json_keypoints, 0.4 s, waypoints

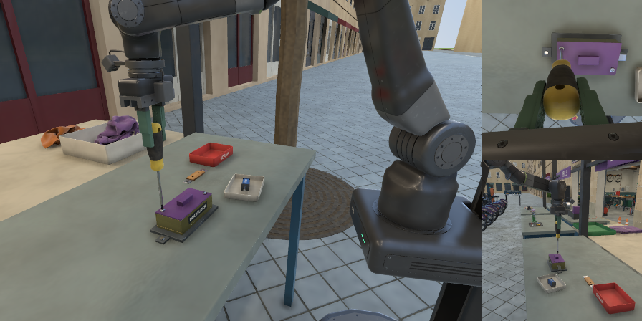R 634 129 227, 0 0 -100, -15 -99 0, 31. Base. Camera 364 643 404, 16 -91 -38, -99 -17 0
{"arm": {"points": [634.4, 129.3, 346.9, 637.9, 154.3, 226.8, 630.0, 103.7, 226.9]}, "base": [0.0, 0.0, 0.000]}

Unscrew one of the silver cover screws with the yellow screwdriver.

{"arm": {"points": [634.9, 129.4, 345.0, 632.9, 138.9, 224.9, 635.7, 119.1, 225.0]}, "base": [0.0, -0.1, 0.000]}
